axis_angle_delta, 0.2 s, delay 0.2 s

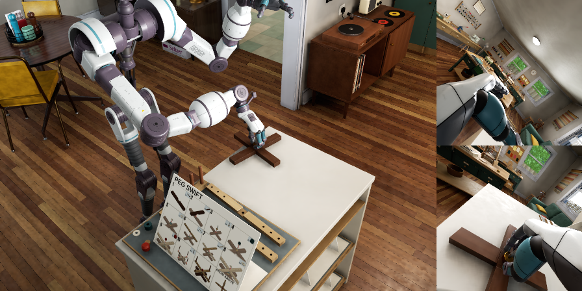R 641 188 48, 1 -3 -100, 97 -25 2, 22, tips 21 38 152, 34 82 155, 7 78 154. L 519 489 561, 68 -72 -12, -73 -68 -2, 119, tips 21 13 152, 30 -130 154, 6 -130 154. Base. Camera 1613 -1044 1329, -54 55 -64, 74 67 -6

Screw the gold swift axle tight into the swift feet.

right position: 0.3 -0.3 0.0; rotation: 0.00 0.02 1.00 41.7; gripper: 4.1; thumb: 0.0 -1.0 0.1; index: 0.0 0.6 0.0; middle: 0.1 1.0 0.0
left position: 0.0 -0.1 0.1; rotation: 0.95 -0.24 0.17 0.1
base: 0.0 0.0 0.0
